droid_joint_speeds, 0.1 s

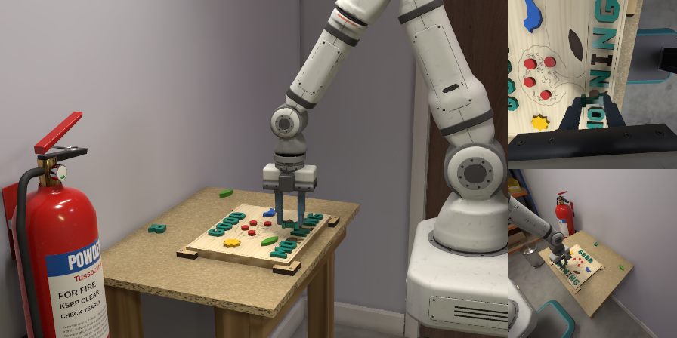R joints 0 17 132 1 31 86, 437 2 66, 0 1 -100, -100 -6 0, 35. Torso joints 502. Base. Camera 92 1282 579, 30 -91 -29, -95 -31 -3

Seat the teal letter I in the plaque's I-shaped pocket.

[0.50, 0.02, 0.11, -0.04, -0.12, -0.03, 1.00, 0.000, 0.000, 0.000, 0.00]
